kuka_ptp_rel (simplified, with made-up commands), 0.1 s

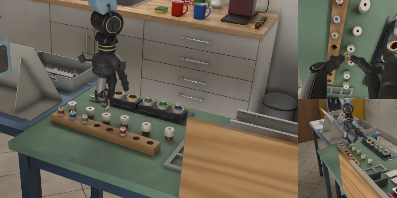R joints -4 56 -7 109 25 15 -37, 670 -12 112, 3 1 -100, 97 22 3, 17, tips 0 -21 176, 30 107 170, 0 19 178, -30 107 170. Torso joints 784. Camera -410 -792 742, 79 45 -43, 51 -86 5

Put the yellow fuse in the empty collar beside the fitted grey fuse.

PTP_REL {A1 -0.81, A2 1.37, A3 -1.07, A4 -3.90, A5 -0.45, A6 2.80, A7 1.24}
GRIP(2.3)
SET_index({index_x 0.0, index_y -2.4, index_z 1.4})
SET_ring({ring_x 0.0, ring_y -2.4, ring_z 0.9})
